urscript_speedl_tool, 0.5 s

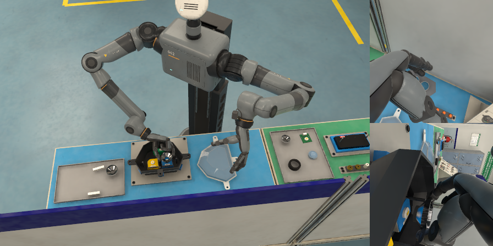R -119 1375 749, 31 58 -76, 95 -11 30, 33, tips 17 11 124, 26 78 125, 6 45 63, -14 42 56. L 123 1035 559, -72 66 -22, -58 -41 70, 96, tips 17 13 122, 29 -106 123, 6 -107 125, -18 -107 121. Base. Camera 2322, -2 82 57, 100 2 0

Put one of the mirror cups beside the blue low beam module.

speedl(in_tool([0.033, -0.007, 0.026, 0.01, 0.00, 0.01]), a=5) # right
rq_move(206) # right
set_thumb([-0.004, -0.032, 0.006]) # right
set_index([0.002, 0.030, 0.008]) # right
set_middle([0.000, 0.000, 0.000]) # right
set_ring([0.000, 0.000, 0.000]) # right
speedl(in_tool([0.000, 0.000, 0.000, 0.00, 0.00, 0.00]), a=5) # left
rq_move(0) # left
set_thumb([0.000, 0.000, 0.000]) # left
set_index([0.000, 0.000, 0.000]) # left
set_middle([0.000, 0.000, 0.000]) # left
set_ring([0.000, 0.000, 0.000]) # left
set_base([0.000, 0.000, 0.000])
